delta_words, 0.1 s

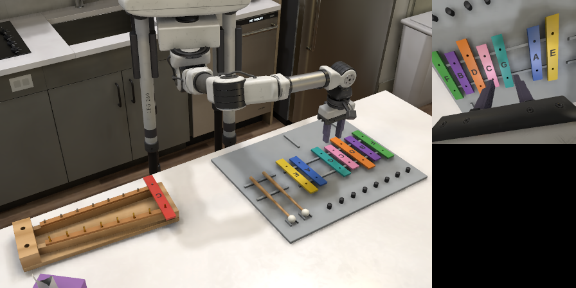R 376 926 1318, 0 100 -1, -87 0 -49, 41. Base. Camera 1041, 0 59 81, 100 0 0

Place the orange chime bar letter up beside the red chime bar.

R right 50 down 2 away 21 tipright 1 open 1
